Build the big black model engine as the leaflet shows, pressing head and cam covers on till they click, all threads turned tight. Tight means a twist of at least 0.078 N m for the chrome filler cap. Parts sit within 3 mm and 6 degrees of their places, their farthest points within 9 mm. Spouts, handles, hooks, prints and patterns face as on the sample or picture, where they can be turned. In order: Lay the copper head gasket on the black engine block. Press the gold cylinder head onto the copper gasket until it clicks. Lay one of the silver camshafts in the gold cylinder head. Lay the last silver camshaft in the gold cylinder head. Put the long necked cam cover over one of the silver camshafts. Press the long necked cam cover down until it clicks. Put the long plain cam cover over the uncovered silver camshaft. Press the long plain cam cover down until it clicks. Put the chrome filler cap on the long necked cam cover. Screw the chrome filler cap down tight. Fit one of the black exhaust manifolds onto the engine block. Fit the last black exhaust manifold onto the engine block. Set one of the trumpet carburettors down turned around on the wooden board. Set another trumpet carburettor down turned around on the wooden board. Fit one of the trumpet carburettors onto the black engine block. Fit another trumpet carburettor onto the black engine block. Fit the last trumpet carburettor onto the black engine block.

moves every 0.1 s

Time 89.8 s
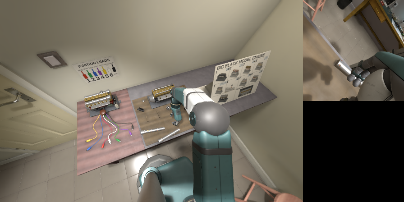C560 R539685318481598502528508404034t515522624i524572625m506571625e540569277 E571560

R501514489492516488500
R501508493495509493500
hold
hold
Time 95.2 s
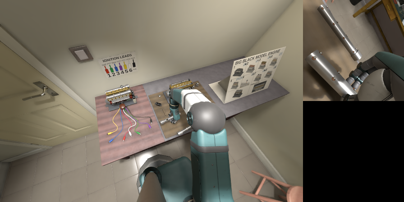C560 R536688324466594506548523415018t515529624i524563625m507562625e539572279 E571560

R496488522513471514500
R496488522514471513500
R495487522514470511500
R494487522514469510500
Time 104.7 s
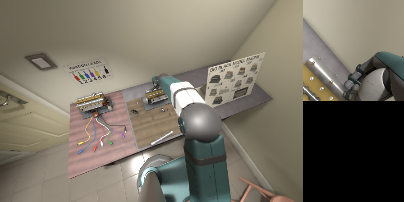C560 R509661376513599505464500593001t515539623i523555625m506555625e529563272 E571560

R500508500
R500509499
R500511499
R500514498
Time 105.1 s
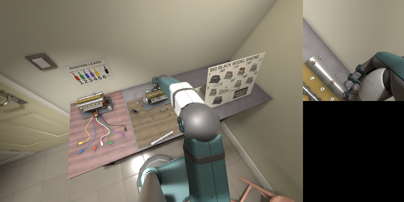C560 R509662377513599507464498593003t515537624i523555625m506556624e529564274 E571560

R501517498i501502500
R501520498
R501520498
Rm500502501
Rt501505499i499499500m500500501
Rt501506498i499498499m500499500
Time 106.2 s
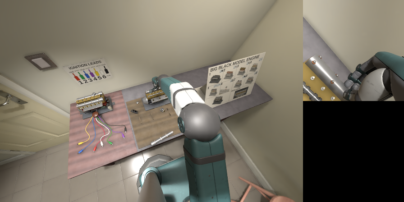C560 R509662376513599506464500593002t515540623i524557625m506556624e529564272 E571560

R500478499t500492501i500505500m500506501
R500479499
R500488500t500495501
R500496500
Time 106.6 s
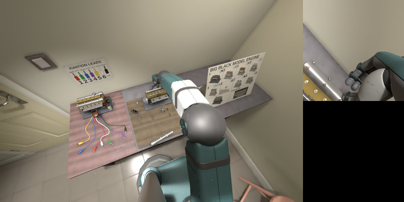C560 R509654376513599506464500593014t515532624i524561625m506562625e530560271 E571560

Ri500501500
hold
R500500499499501501500t500494500i500506500m500506500
R500500493496506504500t500490500i500510500m500510500
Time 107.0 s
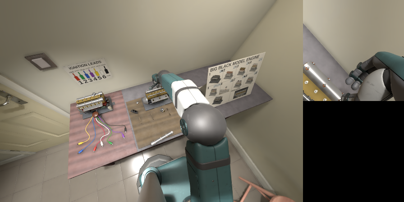C560 R509654375512599504466500594020t515529624i524565625m506565625e530560270 E571560

R500500486492512508500
R501499478489519511500i500505500
R501500473486525513500t500498500
R501500471484528514500
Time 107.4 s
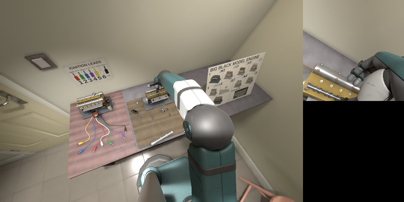C560 R508654365494599486493513599035t515522624i524572625m506572625e530557268 E571560

R501501470484529512500
R502502469484530511500
R503503469484531510500
R503503469485531508500
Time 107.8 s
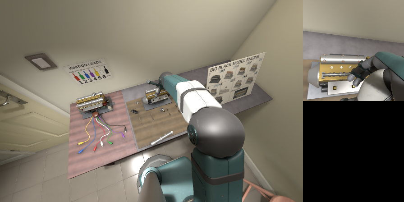C560 R508655352470591473531537588035t515522624i524572625m506572625e531553264 E571560

R502505468485531507500
R502506468485532505500
R502507467485532504500
R503509467485532502500
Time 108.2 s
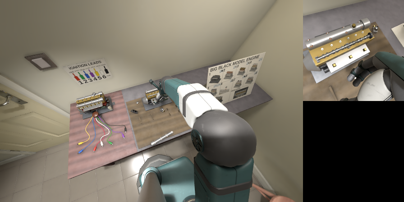C560 R508657338451583473562555556035t515522624i524572625m506572625e532550261 E571560

R503510466485532500500
R503512466486532499500
R502513466486532497500
R502514466486532495500
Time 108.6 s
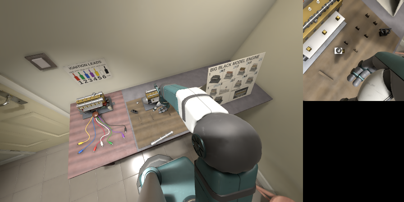C560 R509662324442580482579560510035t515522624i524572625m506572625e531548259 E571560

R502515465487532493500
R502517465487531491500
R502519465487531489500
R502521465488530487500
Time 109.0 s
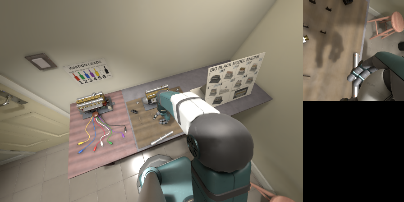C560 R510670310448585493580546463035t515522624i524572625m506572625e529549259 E571560

R502523466489530485500
R502524465489529483500
R502525465490528481500
R502525466491526480500
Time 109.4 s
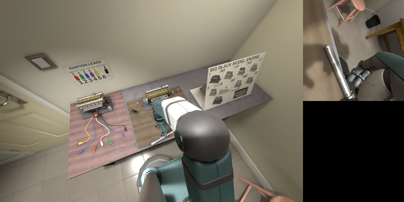C560 R512680296469595498565520427035t515522624i524572625m506572625e524553263 E571560

R503523468492524480500
R502519475494519482500
R502513482496513487500
R501507491498507493500
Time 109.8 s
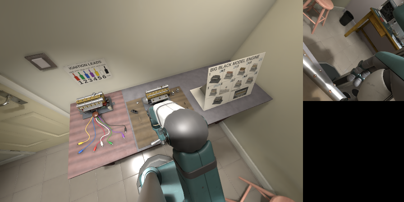C560 R514688286490599495548501412035t515522624i524572625m506572625e519560267 E571560

hold
R501500500
hold
B501500500
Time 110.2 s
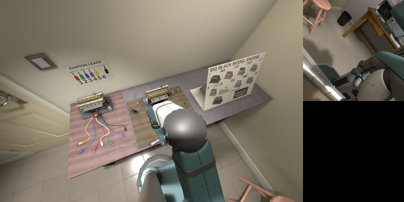C560 R514688286491599495547500412035t515522624i524572625m506572625e518560267 E571560

B508500500
B517500500
B522500500
B515500500
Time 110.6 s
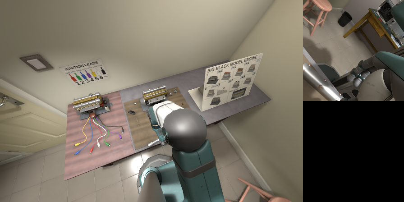C560 R513688286491599495547500412035t515522624i524572625m506572625e516560267 E571560

hold
hold
hold
hold
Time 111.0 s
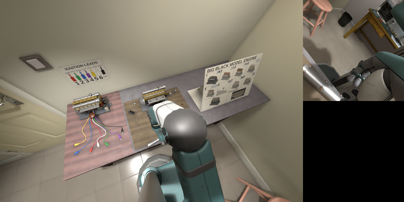C560 R514688286491599495547500412035t515522624i524572625m506572625e518560267 E571560

hold
hold
hold
hold
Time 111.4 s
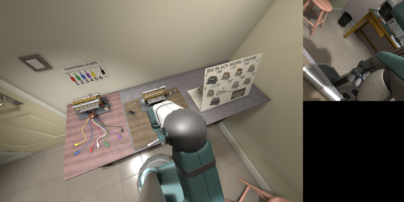C560 R514688286491599495547500412035t515522624i524572625m506572625e518560267 E571560

R499510499
R498521499
R497525498500499500500
R497523499500499500500
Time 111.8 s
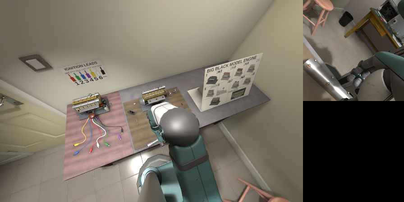C560 R513696285491599495548500412035t515522624i524572625m506572625e517565270 E571560

R498518499
R499513499
R500507499
hold
